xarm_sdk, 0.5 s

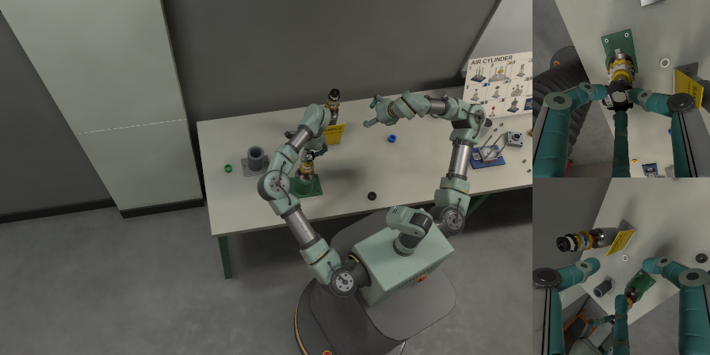R 488 -220 1209, 48 0 -87, -84 29 -46, 59, tips 0 -38 146, 33 19 146, -32 19 146. L 515 30 1105, 0 0 -100, 100 -5 0, 31, tips 0 19 144, 23 -14 145, -21 -12 145. Base. Camera -209 660 2692, 40 -24 -88, -49 -87 2
right.set_servo_cartesian([488.2, -220.2, 1209.1, -152.1, 8.0, -104.8])
right.set_gripper_position(354)
right.move_thumb(0.0, -37.5, 146.4)
right.move_index(32.6, 19.1, 146.1)
right.move_middle(-32.4, 18.5, 146.3)
left.set_servo_cartesian([515.0, 29.6, 1105.1, 179.8, -0.3, 87.0])
left.set_gripper_position(186)
left.move_thumb(0.0, 19.2, 144.2)
left.move_index(23.2, -13.6, 145.2)
left.move_middle(-21.2, -12.4, 144.8)
base.move(0.0, 0.0, 0.0)

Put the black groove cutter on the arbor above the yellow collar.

right.set_servo_cartesian([488.4, -220.2, 1208.9, -152.0, 7.9, -104.8])
right.move_thumb(0.0, -37.6, 146.3)
right.move_index(32.6, 19.3, 146.0)
right.move_middle(-31.8, 18.2, 146.3)
left.set_servo_cartesian([517.8, 29.2, 1073.9, 179.8, -0.3, 87.1])
left.set_gripper_position(96)
left.move_thumb(0.0, 2.3, 135.4)
left.move_index(-1.4, 0.6, 131.5)
left.move_middle(2.4, 1.6, 131.1)
base.move(0.1, 0.1, 0.0)
